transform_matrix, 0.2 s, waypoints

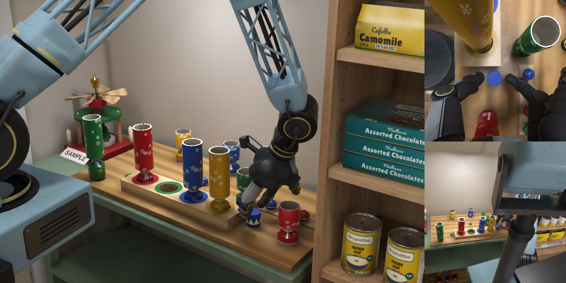R 618 -200 70, 10 40 -91, 98 -18 4, 42, tips 0 -34 176, 30 124 157, 0 31 178, -30 125 157. Camera -440 -733 717, 79 49 -38, 52 -85 -1
matrix: 0.146 0.984 0.104 0.618 0.900 -0.176 0.399 -0.200 0.411 0.036 -0.911 0.070; gripper: 0.042; thumb: 0.000 -0.034 0.176; index: 0.030 0.124 0.157; middle: 0.000 0.031 0.178; ring: -0.030 0.125 0.157

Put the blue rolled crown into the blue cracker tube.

matrix: 0.145 0.984 0.105 0.617 0.900 -0.176 0.398 -0.200 0.410 0.037 -0.911 0.059; gripper: 0.036; thumb: 0.000 -0.031 0.176; index: 0.030 0.122 0.159; middle: 0.000 0.026 0.177; ring: -0.030 0.124 0.158
